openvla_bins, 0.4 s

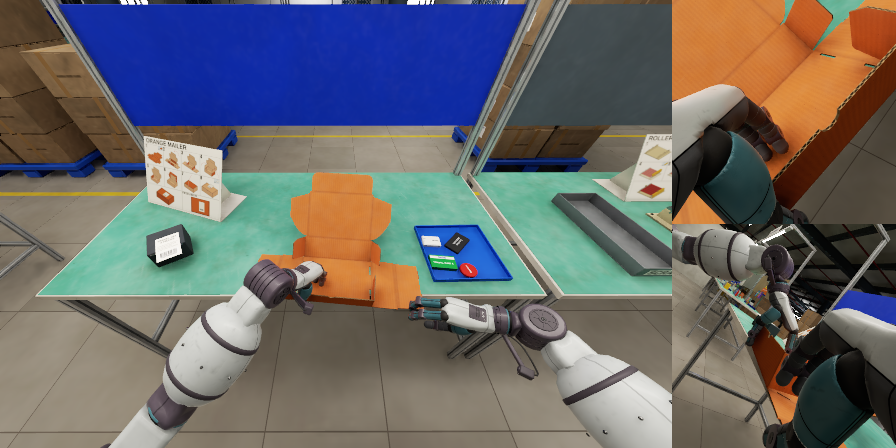R 245 270 635, -56 38 73, -76 -59 -28, 45, tips 21 25 153, 30 91 155, 6 91 155. L -77 222 723, 1 71 71, -44 64 -63, 70, tips 21 -15 153, 30 -104 154, 5 -106 154. Base. Head 0 45. Camera 690, 0 -71 -71

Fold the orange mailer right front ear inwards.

131 134 148 135 106 143 98 128 128 128 128 128 128 128 128 128 128 132 130 148 130 126 146 128 128 128 128 128 128 128 128 128 128 128 128 128 128
